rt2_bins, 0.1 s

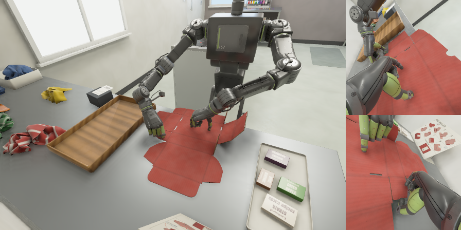R 643 -216 859, 6 8 -100, 58 81 9, 24, tips 16 21 106, 17 75 107, 6 44 74, -10 40 66, -21 39 60. L 531 -39 876, 0 -1 -100, -8 100 -1, 50, tips 15 -2 124, 15 -90 125, 6 -43 74, -10 -40 66, -21 -39 59. Base. Camera 1168 131 1450, -71 -36 -60, -41 91 -6

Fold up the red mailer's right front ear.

0 128 128 128 128 128 128 178 128 128 128 128 128 128 128 128 128 128 128 128 128 128 128 128 128 128 128 128 128 125 128 128 128 128 128 128 128 128 128 128 128 128 128 128 128 128 128 128
